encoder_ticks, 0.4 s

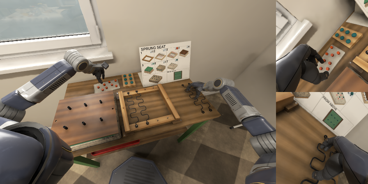R joints 44 65 -76 54 75 -51 -23, 655 -288 24, 0 0 -100, 90 43 0, 72, tips 15 3 125, 24 90 126, 6 90 125, -10 40 66, -22 39 59. L joints 69 78 -79 101 58 -73 39, 529 330 171, 0 0 -100, -99 -14 0, 14, tips 15 -26 124, 15 -67 125, 6 -44 75, -10 -40 66, -21 -39 59. Torso joints 514. Base. Head 11 50. Camera 110 15 611, 63 13 -77, 19 -98 0
2545,2789,1185,2664,2903,1467,1792,72,15,3,125,24,90,126,6,90,125,-10,40,66,-22,39,59,2832,2940,1148,3194,2705,1217,2487,14,15,-26,124,15,-67,125,6,-44,75,-10,-40,66,-21,-39,59,514,0,0,2048,2176,2615

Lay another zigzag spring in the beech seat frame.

2542,2781,1183,2654,2904,1477,1783,72,15,3,125,24,90,126,6,90,125,-10,40,66,-21,40,58,2832,2939,1148,3195,2705,1217,2487,15,15,-26,125,15,-67,125,6,-44,75,-10,-40,67,-21,-39,59,514,0,0,2048,2175,2615
